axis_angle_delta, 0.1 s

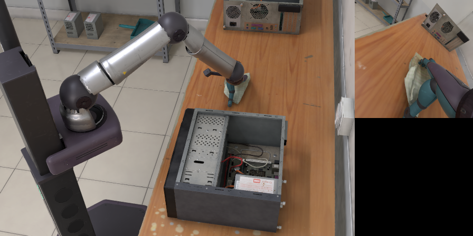R 683 36 -3, -1 0 -100, 70 72 -1, 96, tips 15 -36 106, 21 130 107, 4 131 108, -13 131 105, -31 125 83. Camera -205 -1105 1252, 35 63 -69, 84 -53 -7

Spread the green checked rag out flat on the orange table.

position: 0.0 0.0 -0.1; rotation: -0.59 0.78 -0.22 0.2; thumb: 0.0 0.0 0.1; index: 0.0 0.0 0.0; middle: 0.0 -0.2 0.1; ring: 0.0 0.0 0.0; little: 0.0 0.0 0.0
